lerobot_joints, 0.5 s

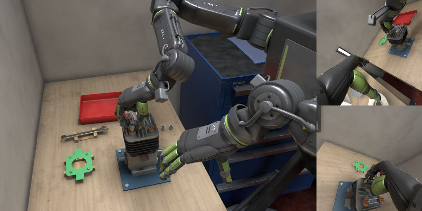R joints 108 35 -110 114 60 -90 114, 501 -166 205, 7 -4 -100, 84 -54 8, 17, tips 15 31 125, 23 63 126, 6 63 125, -10 41 66, -21 39 60. L joints 101 50 -87 118 83 -65 33, 453 111 276, 0 0 -100, -78 62 0, 96, tips 15 12 123, 21 -106 124, 4 -106 125, -13 -107 122, -28 -104 102. Torso joints 431. Base. Camera 667 438 706, -31 -76 -57, -93 38 0
{"right_j1.pos": 107.6, "right_j2.pos": 34.8, "right_j3.pos": -110.4, "right_j4.pos": 114.3, "right_j5.pos": 60.2, "right_j6.pos": -90.4, "right_j7.pos": 113.9, "right_grip.pos": 18, "right_thumb_x.pos": 15.0, "right_thumb_y.pos": 30.5, "right_thumb_z.pos": 124.7, "right_index_x.pos": 23.3, "right_index_y.pos": 62.9, "right_index_z.pos": 125.7, "right_middle_x.pos": 6.5, "right_middle_y.pos": 62.6, "right_middle_z.pos": 125.1, "right_ring_x.pos": -9.6, "right_ring_y.pos": 40.5, "right_ring_z.pos": 65.9, "right_little_x.pos": -21.0, "right_little_y.pos": 39.5, "right_little_z.pos": 59.5, "left_j1.pos": 101.5, "left_j2.pos": 50.5, "left_j3.pos": -87.2, "left_j4.pos": 117.9, "left_j5.pos": 82.7, "left_j6.pos": -65.0, "left_j7.pos": 32.9, "left_grip.pos": 100, "left_thumb_x.pos": 15.1, "left_thumb_y.pos": 12.0, "left_thumb_z.pos": 123.1, "left_index_x.pos": 21.1, "left_index_y.pos": -105.7, "left_index_z.pos": 124.2, "left_middle_x.pos": 4.0, "left_middle_y.pos": -106.2, "left_middle_z.pos": 125.3, "left_ring_x.pos": -12.5, "left_ring_y.pos": -106.9, "left_ring_z.pos": 121.5, "left_little_x.pos": -28.1, "left_little_y.pos": -104.4, "left_little_z.pos": 102.2, "t1.pos": 431.2, "forward.pos": 0.0, "left.pos": 0.0, "turn_left.pos": 0.0}

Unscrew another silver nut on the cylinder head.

{"right_j1.pos": 107.6, "right_j2.pos": 8.8, "right_j3.pos": -120.4, "right_j4.pos": 77.7, "right_j5.pos": 94.5, "right_j6.pos": -113.3, "right_j7.pos": 155.3, "right_grip.pos": 18, "right_thumb_x.pos": 15.4, "right_thumb_y.pos": 30.3, "right_thumb_z.pos": 124.6, "right_index_x.pos": 23.3, "right_index_y.pos": 62.8, "right_index_z.pos": 125.7, "right_middle_x.pos": 6.5, "right_middle_y.pos": 62.6, "right_middle_z.pos": 125.1, "right_ring_x.pos": -9.7, "right_ring_y.pos": 40.6, "right_ring_z.pos": 65.3, "right_little_x.pos": -20.7, "right_little_y.pos": 39.5, "right_little_z.pos": 59.6, "left_j1.pos": 101.4, "left_j2.pos": 50.4, "left_j3.pos": -87.2, "left_j4.pos": 117.9, "left_j5.pos": 82.7, "left_j6.pos": -64.9, "left_j7.pos": 33.0, "left_grip.pos": 100, "left_thumb_x.pos": 15.1, "left_thumb_y.pos": 12.0, "left_thumb_z.pos": 123.1, "left_index_x.pos": 21.1, "left_index_y.pos": -105.6, "left_index_z.pos": 124.2, "left_middle_x.pos": 4.0, "left_middle_y.pos": -106.2, "left_middle_z.pos": 125.3, "left_ring_x.pos": -12.5, "left_ring_y.pos": -106.9, "left_ring_z.pos": 121.5, "left_little_x.pos": -28.1, "left_little_y.pos": -104.4, "left_little_z.pos": 102.2, "t1.pos": 431.5, "forward.pos": 0.0, "left.pos": 0.2, "turn_left.pos": 0.0}
